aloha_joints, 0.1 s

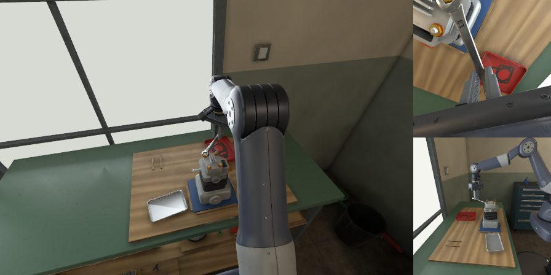R joints 7 44 59 1 76 38, 614 -57 232, 1 1 -100, 70 71 2, 13. Torso joints 543. Base. Camera 26 135 757, 73 -18 -66, -24 -97 0
[0.114, 0.768, 1.030, 0.018, 1.332, 0.664, 0.12, 0.543, 0.000, 0.000, 0.000]

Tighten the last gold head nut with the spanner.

[0.123, 0.762, 1.042, 0.001, 1.345, 0.701, 0.00, 0.543, 0.000, 0.000, 0.000]
